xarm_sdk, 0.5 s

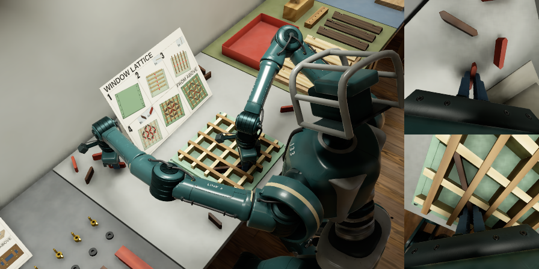R 286 23 35, -1 -1 -100, 70 -71 0, 9. L 650 265 24, 9 -11 -99, 62 -77 14, 10. Base. Camera -140 805 1161, 41 -53 -74, -80 -60 -1
right.set_servo_cartesian([286.5, 22.8, 35.0, -180.0, 0.5, 44.4])
right.set_gripper_position(70)
left.set_servo_cartesian([650.1, 265.5, 23.6, 172.0, 0.0, 38.6])
left.set_gripper_position(74)
base.move(0.0, 0.0, 0.0)

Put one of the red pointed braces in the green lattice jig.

right.set_servo_cartesian([286.5, 22.8, 33.9, -179.9, 0.4, 44.4])
right.set_gripper_position(186)
left.set_servo_cartesian([649.7, 265.2, 42.0, 172.1, 0.0, 38.3])
left.set_gripper_position(0)
base.move(-0.2, 0.0, 0.0)
